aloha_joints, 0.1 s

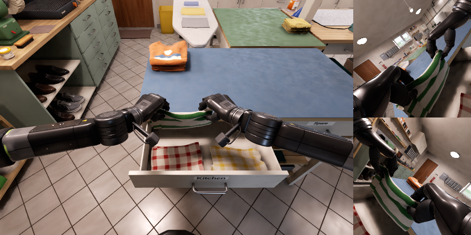R joints 62 54 -77 121 13 -39 64, 503 -101 950, 44 27 -85, 74 44 52, 3, tips 18 42 122, 21 60 125, 4 59 124, -12 56 122, -27 58 109. L joints 70 46 -86 119 8 -45 72, 504 47 950, 44 -27 -86, -73 45 -52, 5, tips 16 -39 123, 21 -60 125, 4 -58 125, -13 -54 121, -28 -55 109. Torso joints 298. Base. Head 0 46. Camera 91 0 1387, 67 0 -74, 0 -100 0
[1.219, 0.795, -1.507, 2.085, 0.148, -0.792, 1.249, 0.05, 0.016, -0.039, 0.123, 0.021, -0.060, 0.125, 0.004, -0.058, 0.125, -0.013, -0.054, 0.121, -0.028, -0.055, 0.109, 1.084, 0.949, -1.349, 2.114, 0.226, -0.681, 1.110, 0.03, 0.018, 0.042, 0.122, 0.021, 0.060, 0.125, 0.004, 0.059, 0.124, -0.012, 0.056, 0.122, -0.027, 0.058, 0.109, 0.298, 0.000, 0.000, 0.000, -0.001, 0.799]

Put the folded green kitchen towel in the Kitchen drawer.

[1.141, 0.791, -1.498, 2.060, 0.039, -0.767, 1.285, 0.00, 0.017, -0.052, 0.118, 0.020, -0.050, 0.122, 0.004, -0.053, 0.123, -0.013, -0.054, 0.122, -0.028, -0.055, 0.109, 1.002, 0.939, -1.329, 2.083, 0.123, -0.637, 1.142, 0.00, 0.017, 0.049, 0.119, 0.021, 0.052, 0.122, 0.004, 0.059, 0.124, -0.012, 0.056, 0.122, -0.027, 0.058, 0.109, 0.298, 0.000, 0.000, 0.000, -0.001, 0.799]
